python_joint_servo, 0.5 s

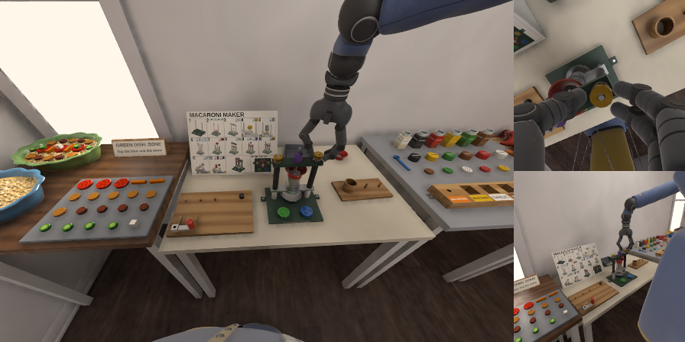R joints 139 31 -124 120 -64 31 -76, 639 -134 247, 1 0 -100, -34 -94 -1, 32, tips 0 -28 177, 15 27 178, -15 26 178. Torso joints 545. Head 8 42. Camera 138 7 587, 74 11 -67, 14 -99 0
arm.servo_j([2.419, 0.537, -2.162, 2.098, -1.121, 0.550, -1.324])
arm.gripper.move(0.032)
arm.move_thumb(0.000, -0.028, 0.177)
arm.move_index(0.015, 0.027, 0.178)
arm.move_middle(-0.015, 0.026, 0.178)
torso.move(0.545)
head.move(0.139, 0.730)

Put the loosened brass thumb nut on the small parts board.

arm.servo_j([2.371, 0.564, -2.099, 2.092, -1.183, 0.530, -0.343])
arm.move_middle(-0.015, 0.026, 0.177)
